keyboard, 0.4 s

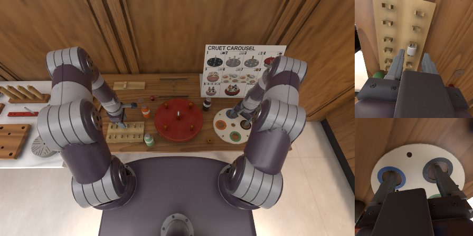R 351 834 436, 0 100 1, 71 0 -70, 85. L -287 787 392, 0 100 -1, -3 1 100, 41. Base. Head 0 62. Camera 847, 0 88 47, 100 0 0

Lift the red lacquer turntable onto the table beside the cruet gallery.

R> a7 r50 s2 x40
